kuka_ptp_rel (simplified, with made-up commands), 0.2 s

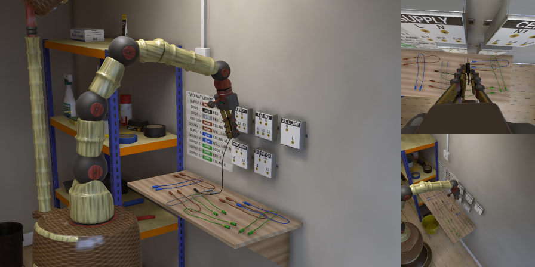R joints 26 5 18 86 4 55 -13, 602 -263 319, 26 -7 -96, -26 -97 0, 10. Torso joints 199. Base. Camera -1266 -1382 854, 80 55 -24, 57 -82 0

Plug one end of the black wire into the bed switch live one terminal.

PTP_REL {A1 2.79, A2 2.08, A3 2.23, A4 0.99, A5 0.18, A6 -3.34, A7 -1.02}
GRIP(0.0)
